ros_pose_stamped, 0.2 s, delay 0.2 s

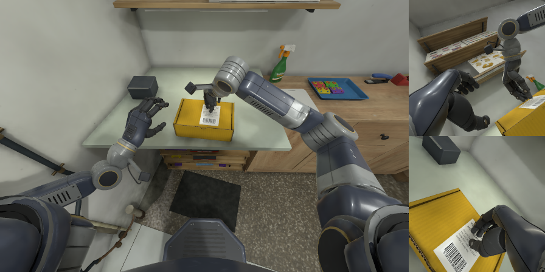R 554 -10 103, 2 0 -100, 96 29 2, 10, tips 15 34 125, 21 60 126, 4 59 125, -12 60 121, -28 62 109. L 450 148 161, 83 -44 -34, -29 20 -94, 62, tips 15 -8 124, 21 -85 126, 4 -86 125, -13 -86 122, -27 -86 110. Base. Camera 106 3 506, 60 1 -80, 2 -100 0
right_pose: {position: {x: 0.5543, y: -0.0095, z: 0.1030}, orientation: {x: 0.598, y: 0.802, z: 0.006, w: 0.007}}
right_gripper: {position: 0.0100}
right_thumb: {thumb_x: 0.0151, thumb_y: 0.0343, thumb_z: 0.1247}
right_index: {index_x: 0.0214, index_y: 0.0596, index_z: 0.1255}
right_middle: {middle_x: 0.0044, middle_y: 0.0590, middle_z: 0.1251}
right_ring: {ring_x: -0.0124, ring_y: 0.0600, ring_z: 0.1212}
right_little: {little_x: -0.0281, little_y: 0.0617, little_z: 0.1094}
left_pose: {position: {x: 0.4503, y: 0.1477, z: 0.1612}, orientation: {x: -0.409, y: 0.711, z: -0.485, w: 0.304}}
left_gripper: {position: 0.0624}
left_thumb: {thumb_x: 0.0150, thumb_y: -0.0080, thumb_z: 0.1241}
left_index: {index_x: 0.0213, index_y: -0.0852, index_z: 0.1257}
left_middle: {middle_x: 0.0036, middle_y: -0.0856, middle_z: 0.1248}
left_ring: {ring_x: -0.0125, ring_y: -0.0860, ring_z: 0.1218}
left_little: {little_x: -0.0270, little_y: -0.0859, little_z: 0.1101}
base: {forward: 0.0000, left: 0.0000, turn_left: 0.000}

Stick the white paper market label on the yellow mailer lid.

right_pose: {position: {x: 0.5397, y: -0.0047, z: 0.0904}, orientation: {x: 0.693, y: 0.721, z: 0.006, w: 0.008}}
right_gripper: {position: 0.0103}
right_thumb: {thumb_x: 0.0152, thumb_y: 0.0340, thumb_z: 0.1247}
right_index: {index_x: 0.0214, index_y: 0.0598, index_z: 0.1256}
right_middle: {middle_x: 0.0044, middle_y: 0.0591, middle_z: 0.1251}
right_ring: {ring_x: -0.0124, ring_y: 0.0598, ring_z: 0.1211}
right_little: {little_x: -0.0280, little_y: 0.0623, little_z: 0.1094}
left_pose: {position: {x: 0.4518, y: 0.1495, z: 0.1619}, orientation: {x: -0.410, y: 0.709, z: -0.489, w: 0.300}}
left_gripper: {position: 0.0625}
left_thumb: {thumb_x: 0.0151, thumb_y: -0.0079, thumb_z: 0.1249}
left_index: {index_x: 0.0212, index_y: -0.0850, index_z: 0.1256}
left_middle: {middle_x: 0.0037, middle_y: -0.0849, middle_z: 0.1252}
left_ring: {ring_x: -0.0125, ring_y: -0.0865, ring_z: 0.1218}
left_little: {little_x: -0.0281, little_y: -0.0889, little_z: 0.1089}
base: {forward: -0.0001, left: 0.0000, turn_left: 0.000}
